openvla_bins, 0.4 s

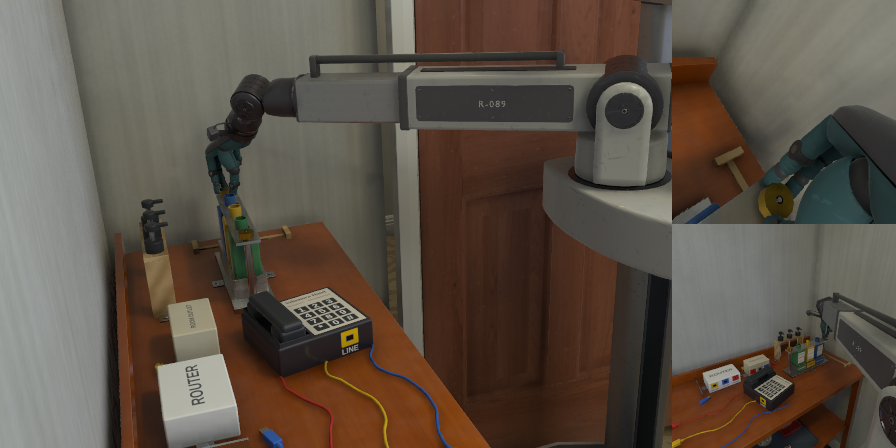R -228 -73 1615, 6 93 37, -65 -24 72, 17, tips 10 29 121, 25 60 122, 5 61 123, -8 29 65, -17 31 57. Base. Camera 666, -7 -93 -37

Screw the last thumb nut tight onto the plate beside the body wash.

128 128 129 127 123 127 7 131 128 127 127 127 128 128 129 128 128 128 127 128 128 128 128 128 128
